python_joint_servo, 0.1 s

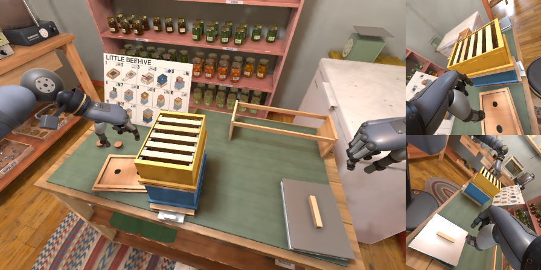R joints -24 70 51 119 115 -97 -47, 323 -387 1072, 0 0 -100, 31 95 0, 9, tips 15 30 125, 15 65 125, 6 43 74, -10 40 66, -21 39 60. L joints 73 53 -67 96 104 -71 -40, 527 187 1009, 0 0 -100, -19 98 0, 46, tips 15 -5 125, 15 -89 126, 6 -43 74, -10 -40 66, -21 -39 60. Torso joints 707. Base. Camera 130 -9 1419, 69 -8 -72, -12 -99 0
right.servo_j([-0.425, 1.218, 0.890, 2.076, 2.013, -1.695, -0.820])
right.gripper.move(0.009)
right.move_thumb(0.015, 0.030, 0.125)
right.move_index(0.015, 0.065, 0.125)
right.move_middle(0.006, 0.043, 0.074)
right.move_ring(-0.010, 0.040, 0.066)
right.move_little(-0.021, 0.039, 0.060)
left.servo_j([1.271, 0.919, -1.164, 1.678, 1.817, -1.245, -0.701])
left.gripper.move(0.046)
left.move_thumb(0.015, -0.005, 0.125)
left.move_index(0.015, -0.089, 0.126)
left.move_middle(0.006, -0.043, 0.074)
left.move_ring(-0.010, -0.040, 0.066)
left.move_little(-0.021, -0.039, 0.060)
torso.move(0.707)
base.move(0.000, 0.000, 0.000)

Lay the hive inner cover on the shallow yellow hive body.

right.move_index(0.015, 0.064, 0.125)
right.move_middle(0.006, 0.043, 0.073)
left.servo_j([1.207, 0.891, -1.201, 1.562, 1.863, -1.250, -0.953])
left.gripper.move(0.047)
left.move_thumb(0.015, -0.004, 0.125)
left.move_ring(-0.010, -0.040, 0.067)
